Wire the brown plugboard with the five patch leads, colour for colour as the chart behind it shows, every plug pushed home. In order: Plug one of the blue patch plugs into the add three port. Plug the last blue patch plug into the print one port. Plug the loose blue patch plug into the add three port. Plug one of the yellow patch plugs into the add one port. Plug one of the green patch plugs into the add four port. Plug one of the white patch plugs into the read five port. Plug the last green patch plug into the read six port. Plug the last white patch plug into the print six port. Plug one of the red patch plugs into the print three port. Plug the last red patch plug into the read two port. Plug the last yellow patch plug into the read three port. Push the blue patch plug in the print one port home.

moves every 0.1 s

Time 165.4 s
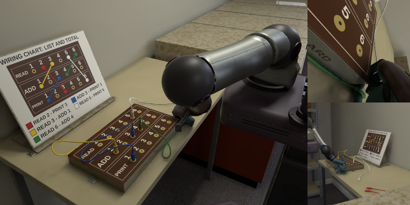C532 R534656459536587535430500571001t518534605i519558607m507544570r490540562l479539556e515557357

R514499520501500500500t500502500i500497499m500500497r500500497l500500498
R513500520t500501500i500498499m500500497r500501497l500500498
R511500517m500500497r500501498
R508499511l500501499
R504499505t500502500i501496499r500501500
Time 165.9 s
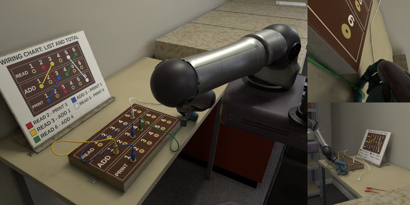C532 R539656466536587535430500571001t518534606i518558608m507544565r490541559l479540553e510562364

hold
hold
R501500500
hold
hold
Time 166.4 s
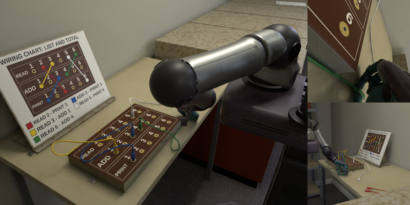C532 R539656466536587535430500571001t518534606i519557608m507544565r490542559l479541553e510562364

hold
R501501500
hold
hold
Rm500500501
Rt500501500i500499500m500500501
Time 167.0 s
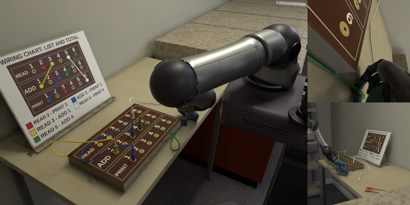C532 R539656466536587535430500571001t518534606i519557608m507544565r490542559l479541553e510562364

Rt500499500i500501500m500500499
Rt500496500i500504500m500500499
Rt500495501i500505500
Rt500496500
Rt500498500
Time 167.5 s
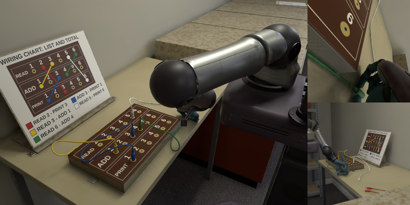C532 R539656466536587535430500571007t518530606i519560607m507544565r490542559l479541553e510562364

Ri499502501
Rt500501500i499502501e497496504
Re490487516
Rt500501500i500502501e484478524
Re482475534
